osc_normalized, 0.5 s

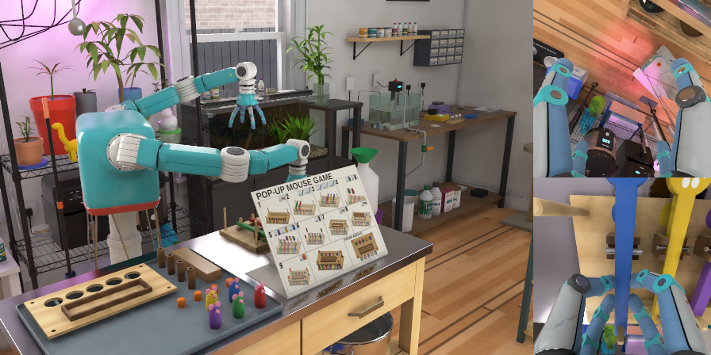R 600 -278 980, 0 0 -100, -92 39 0, 19, tips 0 -16 122, 18 0 122, 0 16 122, -18 0 122. L 541 95 1226, 0 0 -100, 0 -100 0, 126, tips 0 73 123, 73 0 123, 0 -73 123, -73 0 123. Base. Camera -110 -1872 1625, 33 90 -29, 94 -35 -2

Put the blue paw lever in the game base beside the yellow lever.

[0.000, 0.002, -0.103, 0.000, 0.000, 0.000, 0.93, 0.000, 0.000, 0.000, 0.000, 0.000, 0.000, 0.000, 0.000, 0.000, 0.000, 0.000, 0.000, 0.000, 0.000, 0.000, 0.000, 0.000, 0.000, -1.00, 0.000, 0.000, 0.000, 0.000, 0.000, 0.000, 0.000, 0.000, 0.000, 0.000, 0.000, 0.000, 0.000, 0.000, 0.000]
